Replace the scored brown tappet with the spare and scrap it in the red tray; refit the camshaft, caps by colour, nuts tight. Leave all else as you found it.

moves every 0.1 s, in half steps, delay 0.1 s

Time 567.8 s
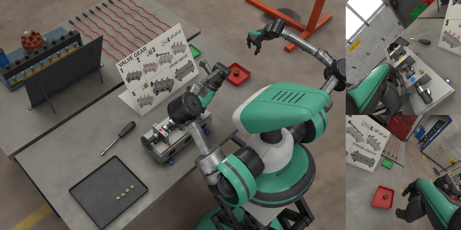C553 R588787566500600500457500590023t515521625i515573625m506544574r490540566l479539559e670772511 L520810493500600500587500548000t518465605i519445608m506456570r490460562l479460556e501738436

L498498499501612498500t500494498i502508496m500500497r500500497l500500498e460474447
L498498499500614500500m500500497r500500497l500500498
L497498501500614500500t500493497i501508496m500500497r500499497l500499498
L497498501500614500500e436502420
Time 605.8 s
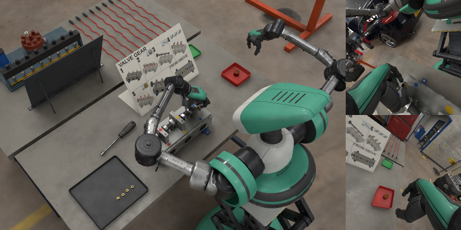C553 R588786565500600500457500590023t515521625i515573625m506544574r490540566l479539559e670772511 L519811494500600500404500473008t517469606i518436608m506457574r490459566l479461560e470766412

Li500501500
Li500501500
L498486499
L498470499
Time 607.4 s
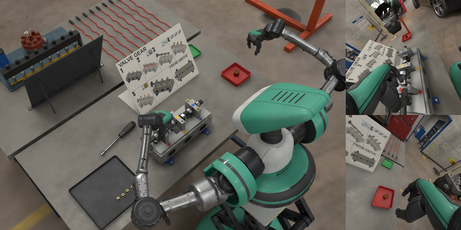C553 R588786565500600500457500590023t515521625i515573625m506544574r490540566l479539559e670772511 L480802454500600501470501405008t518470606i518437608m506457574r490459566l479461560e472771350

L427500421497446501500
L426498423497446501500
L424502423497444501500
L424506423497444501500e550530452
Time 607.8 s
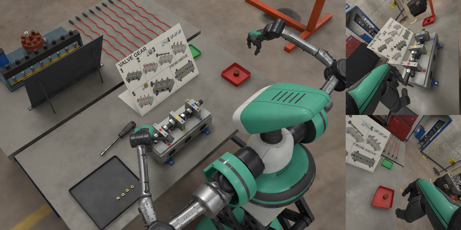C553 R588786565500600500457500590023t515521625i515573625m506544574r490540566l479539559e670772511 L463802437500600501511501401008t518470606i518437608m506457574r490459566l479461560e483778335

L426516423497446501500e544530461
L427528426499446502500e546528464
L432544430497444501500e545520466
L439558434497444501500e544514469
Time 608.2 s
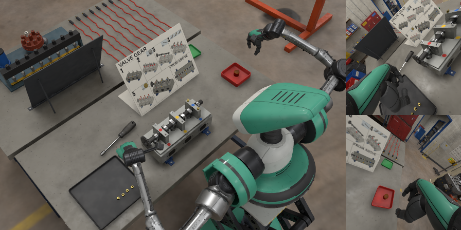C553 R588786565500600500457500590023t515521625i515573625m506544574r490540566l479539559e670772511 L448808421500600501551500414008t518470606i518437608m506457574r490459566l479461560e493784326

L445570441497456501500e536508477
L449580449499470502500e532510482
L454582453499484502500
L457580456
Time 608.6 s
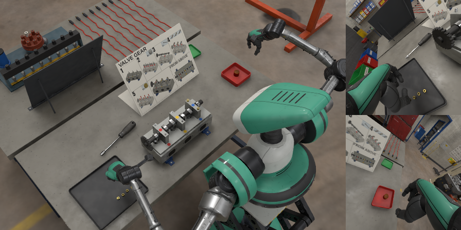C553 R588786565500600500457500590023t515521625i515573625m506544574r490540566l479539559e670772511 L437824410500600501570501429008t518470606i518437608m506457574r490459566l479461560e500786322

L463574463
L473566471500500500500
L482558480e502504501
L491548490e499506502
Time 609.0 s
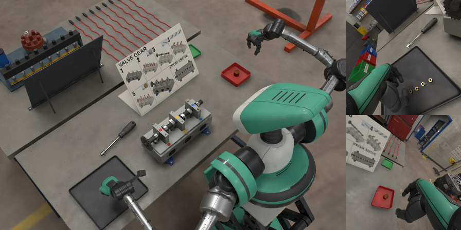C553 R588786565500600500457500590023t515521625i515573625m506544574r490540566l479539559e670772511 L431839403500600500570500429008t518470606i518437608m506457574r490459566l479461560e501786321

L497532497
L500516500
L500506500
hold
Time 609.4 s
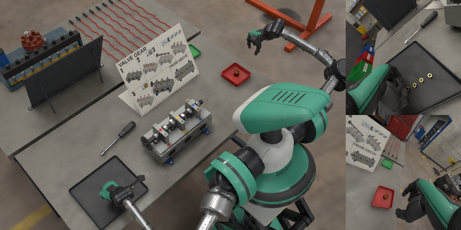C553 R588786565500600500457500590023t515521625i515573625m506544574r490540566l479539559e670772511 L430843403500600500570500429008t518470606i518437608m506457574r490459566l479461560e501786321

hold
L503514497
L506526496
L506528496
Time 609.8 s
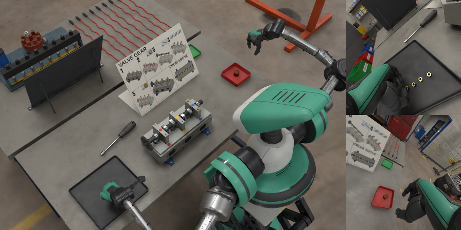C553 R588786565500600500457500590023t515521625i515573625m506544574r490540566l479539559e670772511 L431846402500600500570500429008t518470606i518437608m506457574r490459566l479461560e502786321

L503520497
L503512499
hold
hold
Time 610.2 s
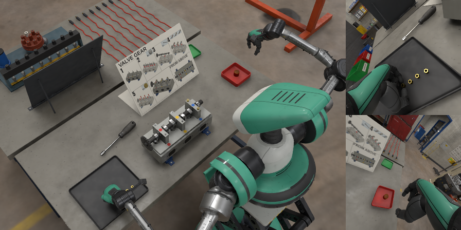C553 R588786565500600500457500590023t515521625i515573625m506544574r490540566l479539559e670772511 L431849402500600500570500429008t518470606i518437608m506457574r490459566l479461560e502785321

Lt500497500i500503500
Lt500495500i501505500
hold
Lt500497500i501505500
Li500505500
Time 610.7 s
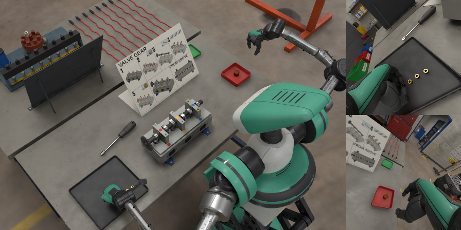C553 R588786565500600500457500590023t515521625i515573625m506544574r490540566l479539559e670772511 L431849402500600500570500429001t518465607i519441608m506457574r490459566l479461560e502786321

Lt500503500i499500500
L500500500t500500498i500501498m500500499r500500499l500500499
Lt500497497i500502498m500500497r500500497l501500497
Li501504498
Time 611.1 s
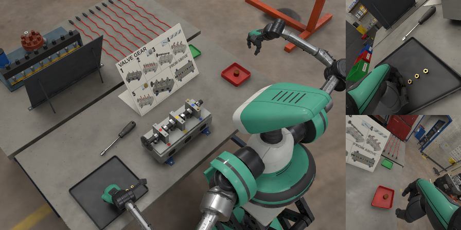C553 R588786565500600500457500590023t515521625i515573625m506544574r490540566l479539559e670772511 L431849402500600500570500429001t517466606i519443607m506457573r490459565l479461559e502786321

Lt500497499i500503499m500500497r500500497l501500497
Lt500498500m500500497r500500497l500500498
Li500504499m500500497r500500497l500500498
Li501504499m500500497r500500497l500500498
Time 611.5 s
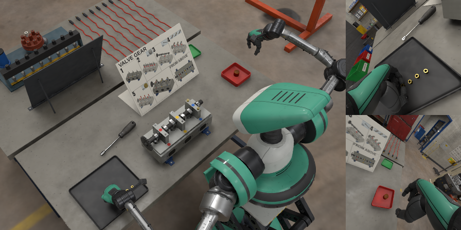C553 R588786565500600500457500590023t515521625i515573625m506544574r490540566l479539559e670772511 L431849402500600500570500429000t517465606i519444607m507456569r490460561l479461556e502785321

L500498500t501496499i501505498m500500497l500499498
L500494500t501495498i501506497m500500497r500499497l500499498
L500490500t501494498m500500497l500499498
L500486500i501506497m500499498l500499498
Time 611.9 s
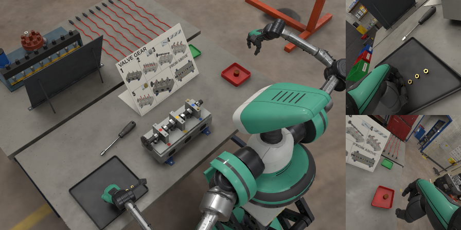C553 R588786565500600500457500590023t515521625i515573625m506544574r490540566l479539559e670772511 L431848402500600500570500429000t518465606i519444608m507456565r490459558l479460553e502785321

L500480500m500499498r499499499
L500466500r499499499l500499499
L501452503e505504498
L508434512e503506499
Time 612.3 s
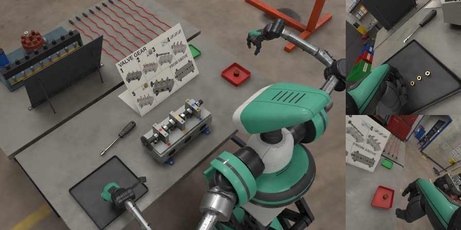C553 R588786565500600500457500590023t515521625i515573625m506544574r490540566l479539559e670772511 L431844402500600500570500429000t518465606i519444608m507455563r490458557l478459551e502785321

L516422525r500499499e492502505
L526416538498498499500e485498507
L533416549498494499500e474494514
L535416554500478500500
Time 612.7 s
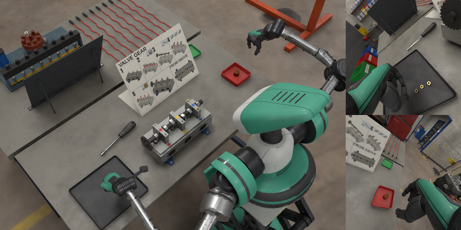C553 R588786565500600500457500590023t515521625i515573625m506544574r490540566l479539559e670772511 L435828407500600500571500429000t518465606i519444608m507455563r490457556l478458551e501786321

L538420557500462500500
L543426563498456499500
L545436568498454499500
L550448577500454500500
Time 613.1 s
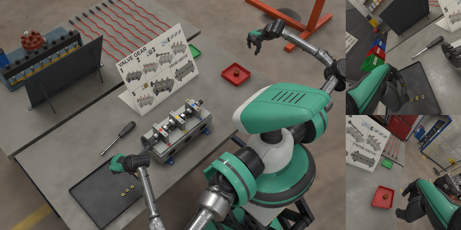C553 R588786565500600500457500590023t515521625i515573625m506544574r490540566l479539559e670772511 L444809421499600500587500451000t518465606i519444608m507455563r490457556l478458551e487780331

L555462582500454500500
L558476586499452497500
L558488586498452499500e426448630
Re503496499 L559496588498454499500e443446641
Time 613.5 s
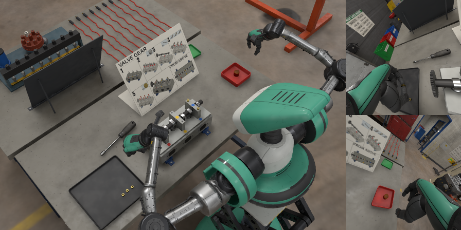C553 R588786565500600500457500590023t515521625i515573625m506544574r490540566l479539559e670772511 L456802439500600500599500484000t518465606i519444608m507455563r490457556l478458551e470770355

L561500589500454500500e462450648
L561502589500454500500e482446651
L561500589500454500500e505430647
L559496588500454500500e525422638
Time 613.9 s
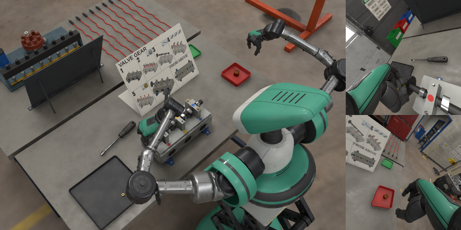C553 R588787565500600500457500590023t515521625i515573625m506544574r490540566l479539559e669772511 L469802457500600500598500519000t518465606i519444608m507455563r490457556l478458551e466757386

L560496586500454500500e544426634
L558500584500454500500e556440625
L555500580502454501500e567446613
L548504571502454501500e572458599
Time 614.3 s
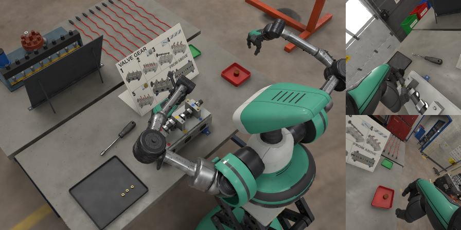C553 R588786565500600500457500590023t515521625i515573625m506544574r490540566l479539559e670772511 L481802474500600499588501547000t518465606i519444608m507455563r490457556l478458551e474746407

L540508560500454500500e567474583
L527516542503454499500e553490565
L516522525503458499500
L507520509500474500500
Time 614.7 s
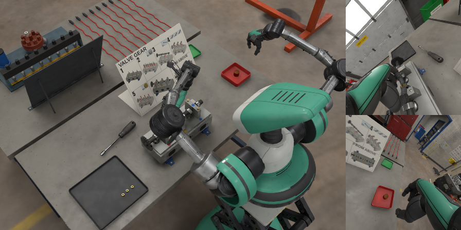C553 R588787566500600500457500590023t515521625i515573625m506544574r490540566l479539559e670772511 L490805487500600500563500577000t518465606i519444608m507455563r490457556l478458551e489741428

L502512501
hold
hold
hold
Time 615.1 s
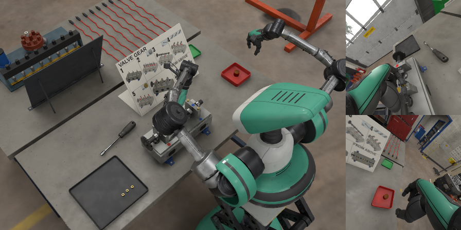C553 R588786565500600500457500590023t515521625i515573625m506544574r490540566l479539559e670772511 L491807488500600499557501582000t518465606i519444608m507455563r490457556l478458551e489742429

L498506499t500493497i502508495
L496514500
L496514499t500492497
L498510499502506501500
